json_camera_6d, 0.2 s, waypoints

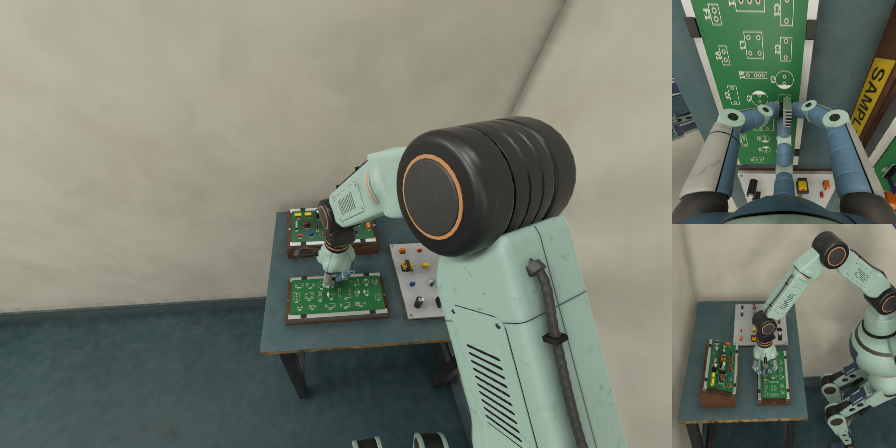R -6 150 738, -5 69 72, 42 -64 64, 11, tips 0 -13 146, 12 9 146, -10 6 146. Base. Camera 685, 0 -69 -73
{"arm": {"position": [-0.006, 0.150, 0.738], "rotation": [-0.904, -0.342, 0.257, 0.424, -0.640, 0.640], "gripper": 0.011, "thumb": [0.000, -0.013, 0.146], "index": [0.012, 0.009, 0.146], "middle": [-0.010, 0.006, 0.146]}, "base": [0.000, 0.000, 0.000]}

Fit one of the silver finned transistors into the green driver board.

{"arm": {"position": [-0.003, 0.154, 0.743], "rotation": [-0.905, -0.341, 0.256, 0.423, -0.639, 0.643], "gripper": 0.000, "thumb": [0.000, -0.005, 0.142], "index": [0.000, 0.000, 0.139], "middle": [-0.001, 0.002, 0.141]}, "base": [0.000, 0.000, 0.001]}
